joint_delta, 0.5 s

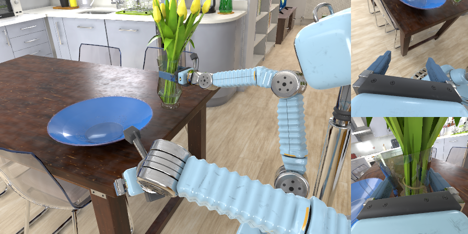R joints -6 5 -19 97 4 -16 160, 654 -431 188, 97 -24 -1, -24 -97 -3, 91. L joints 3 -29 0 103 13 70 132, 355 257 186, 58 -45 -68, -62 -79 -1, 94. Torso joints 245. Camera 27 675 625, 43 -77 -47, -89 -46 -5

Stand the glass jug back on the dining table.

R517505508523464471534490 L500499500501500499500500
